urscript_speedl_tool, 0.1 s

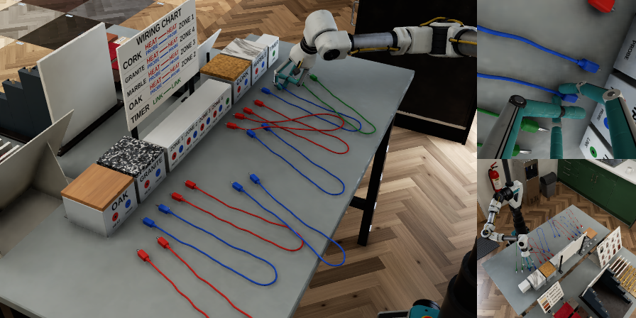R 150 926 1540, -30 89 34, -58 -45 68, 26, tips 0 37 173, 9 6 200, -10 6 200. Base. Camera 936, 0 62 78, 100 0 0

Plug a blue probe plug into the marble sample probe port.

speedl(in_tool([0.000, 0.000, 0.000, 0.00, 0.00, 0.00]), a=5)
rq_move(242)
set_thumb([0.000, 0.000, 0.000])
set_index([-0.037, -0.019, -0.009])
set_middle([0.036, -0.018, -0.009])
set_base([0.003, 0.000, 0.00])
